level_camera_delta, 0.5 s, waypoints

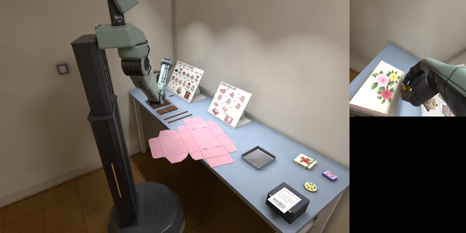R -150 675 1691, -1 100 0, -35 0 94, 17, tips 19 38 148, 31 73 149, 8 75 149, -13 52 67. Base. Camera 824, -2 50 86, 100 5 0

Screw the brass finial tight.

R498500501500590499485t501509497i499498499m500495498r500500500 B500500500
